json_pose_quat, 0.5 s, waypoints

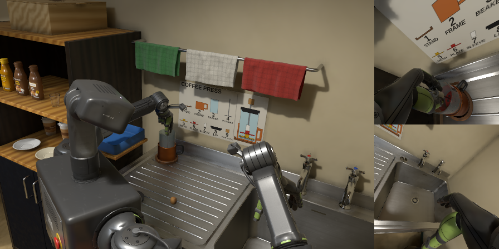R 438 -242 287, 0 0 -100, 100 0 0, 96, tips 15 -12 123, 21 106 124, 4 106 125, -13 107 122, -28 104 102. L 606 556 160, 0 0 -100, -72 -70 0, 12, tips 15 -32 125, 24 -59 126, 6 -60 125, -10 -43 56, -22 -42 51. Base. Camera -174 -671 832, 54 74 -40, 82 -57 4
{"right": {"position": [0.438, -0.242, 0.287], "rotation": [0.001, -0.707, -0.707, 0.001], "gripper": 0.096, "thumb": [0.015, -0.012, 0.123], "index": [0.021, 0.106, 0.124], "middle": [0.004, 0.106, 0.125], "ring": [-0.013, 0.107, 0.122], "little": [-0.028, 0.104, 0.102]}, "left": {"position": [0.606, 0.556, 0.160], "rotation": [0.000, 0.922, -0.388, 0.002], "gripper": 0.012, "thumb": [0.015, -0.032, 0.125], "index": [0.024, -0.059, 0.126], "middle": [0.006, -0.060, 0.125], "ring": [-0.010, -0.043, 0.056], "little": [-0.022, -0.042, 0.051]}, "base": [0.000, 0.000, 0.000]}

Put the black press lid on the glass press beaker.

{"right": {"position": [0.437, -0.242, 0.287]}, "left": {"position": [0.606, 0.556, 0.161], "gripper": 0.037, "thumb": [0.015, -0.021, 0.125], "index": [0.024, -0.073, 0.126], "middle": [0.006, -0.072, 0.125], "ring": [-0.010, -0.041, 0.063], "little": [-0.021, -0.039, 0.058]}}
